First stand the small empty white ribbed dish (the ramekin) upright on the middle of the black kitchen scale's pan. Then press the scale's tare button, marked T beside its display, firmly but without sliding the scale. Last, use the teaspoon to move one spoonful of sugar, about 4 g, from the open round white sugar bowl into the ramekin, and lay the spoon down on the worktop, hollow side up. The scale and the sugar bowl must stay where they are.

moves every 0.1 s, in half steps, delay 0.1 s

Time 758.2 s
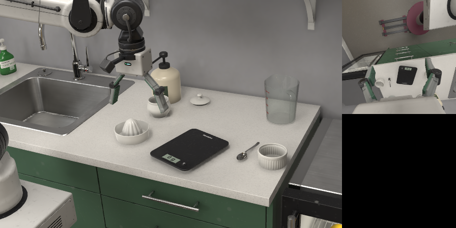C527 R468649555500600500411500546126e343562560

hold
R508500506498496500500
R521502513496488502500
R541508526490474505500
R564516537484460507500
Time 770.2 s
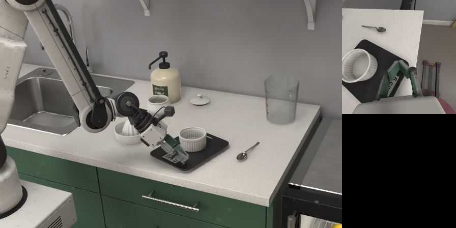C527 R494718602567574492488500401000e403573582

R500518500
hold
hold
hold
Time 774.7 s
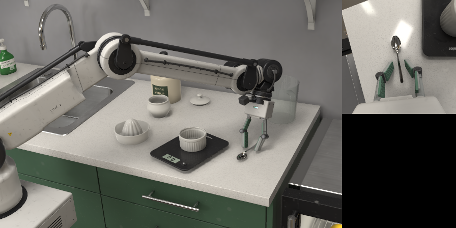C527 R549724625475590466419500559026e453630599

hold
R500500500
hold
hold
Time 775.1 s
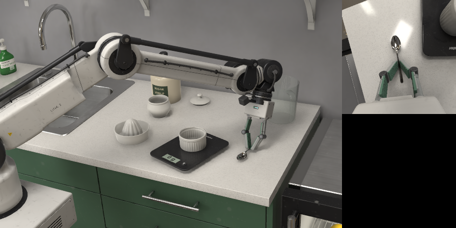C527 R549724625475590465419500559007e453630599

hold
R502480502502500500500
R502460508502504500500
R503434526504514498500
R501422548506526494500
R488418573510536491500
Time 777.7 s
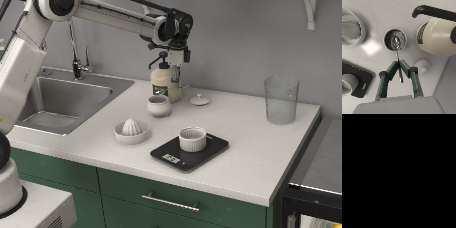C527 R489699696488599506513495599007e412590611

hold
hold
R500502498502500492500
R502506496503502482500
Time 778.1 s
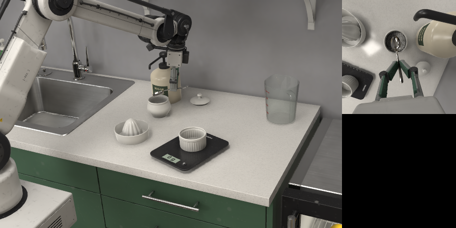C527 R488699696489599506513495599007e411589611

R500510494506502468500
R500510492508504456500
R493508490509506445500
R487502489511508439500
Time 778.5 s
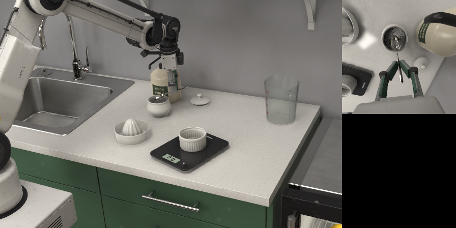C527 R488701694513599511513487598007e404583607

R483500487511510437500
R481500489509512439500
R483504491507510450500
R486508493504508462500
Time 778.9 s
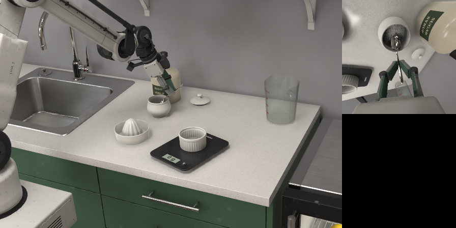C527 R485702692548586515512476596007e393577605

R490518495503504478500
R490526499502502494500
R488530505499498512500
R486528509497494528500
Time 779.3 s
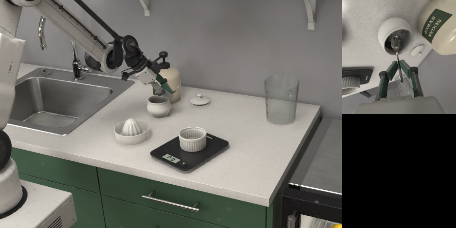C527 R483705692555582515512474596007e393578607

R487520511496492536500
R491512511494492538500
R493506510492492540500
R497504512492492540500
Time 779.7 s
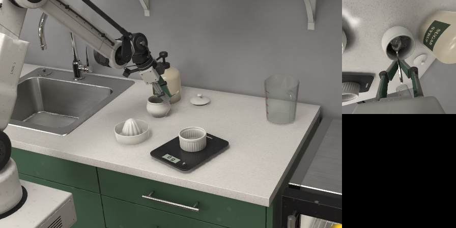C527 R481708694534593514513481597007e397580607

R505502512492494540500
R511500509494494538500
R514500507494496538500
R518500505494496540500
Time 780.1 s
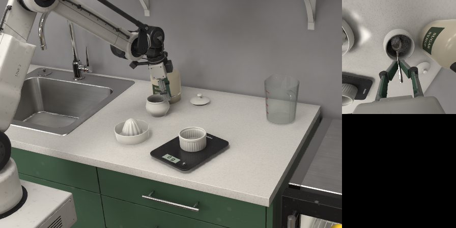C527 R482708695511599510513488598007e404584610

R518500503494496540500
R518502503494496540500
R518502501494498540500
R518502501494498540500
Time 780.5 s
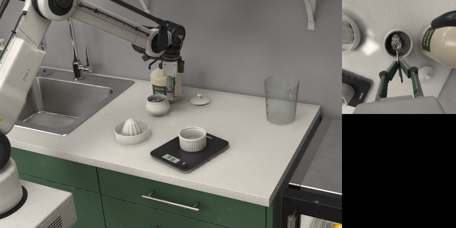C527 R485708696486599506513495599007e413592614

R516504501496498540500
R514502499500498540500
R514500499502500540500
R516498497504500538500
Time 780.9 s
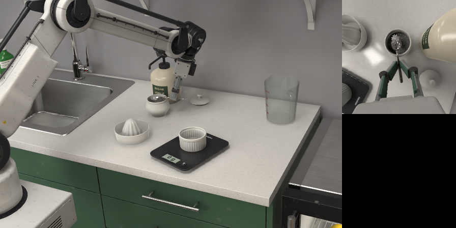C527 R488709696463593505512500599007e424603617

R516492497504500532500
R514490497503500524500
R508490500503500514500
hold
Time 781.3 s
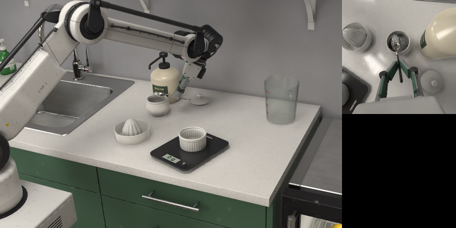C527 R491707696448585506512500599007e430611618

R500498500
hold
hold
hold
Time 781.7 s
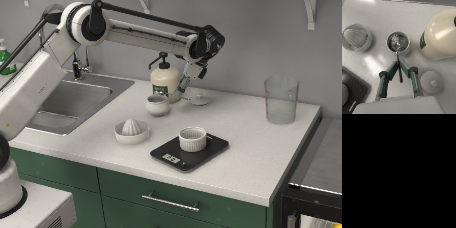C527 R491707696447585507512500599007e431611618

R498498502500498492500
R498494506499496484500
R495490510499492472500
R493488512498490464500
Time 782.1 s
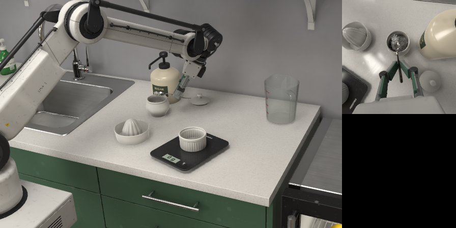C527 R490706697454589505510499599007e428608618

R491486515500488458500
R493486512500486456500
R493486510502486456500
R494488508506486456500
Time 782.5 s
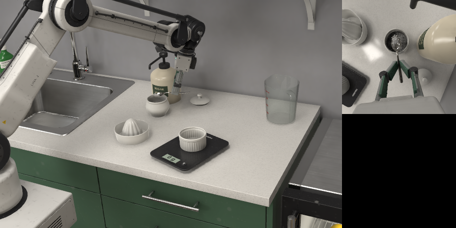C527 R489704699478598503502498600007e418597616

R492488504508488456500
R492490502508488456500
R492490502510490455500
R492492500512492455500
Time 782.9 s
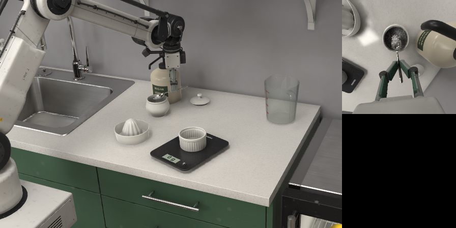C527 R488702700505600507493493600007e407588612

R490490499512494455500
R490492499512494455500
R488494497512496455500
R488496495514500457500
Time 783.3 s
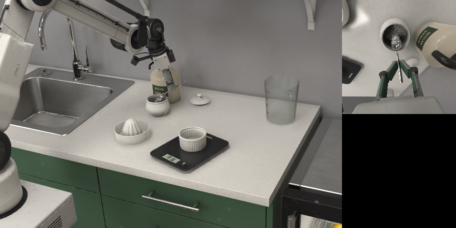C527 R486701699531594515487488598007e398580607

R485498491514504457500
R485500491514506459500
R486504493510506463500
R488510495508504472500
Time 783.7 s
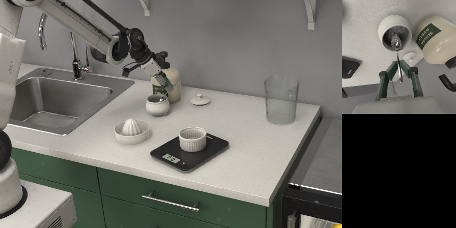C527 R484701698554582522486483598007e392577606

R492520498503502488500
R494528498500500502500
R494526502495498516500
R490522503491496526500
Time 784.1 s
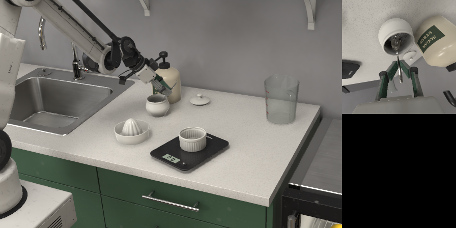C527 R482705698556580522486483597007e393578608

R486516505490494531500
R484512505490494533500
R488508505490494533500
R494506502492496532500
